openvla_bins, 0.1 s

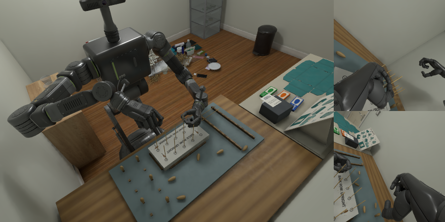R -55 65 747, 33 80 51, 90 -10 -43, 19, tips 16 23 106, 17 70 107, 6 44 74, -10 40 66, -21 39 59. L 75 50 943, -88 30 -37, -48 -60 65, 0, tips 17 -39 106, 19 -52 108, 7 -45 64, -10 -42 57, -22 -41 52. Base. Camera 878, -10 -68 -72

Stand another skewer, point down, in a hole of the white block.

128 128 128 128 128 128 52 128 128 128 128 128 128 128 128 128 128 128 128 128 128 128 128 130 131 126 128 128 0 128 128 128 128 128 128 128 128 128 128 128 128 128 128 128 128 128 128
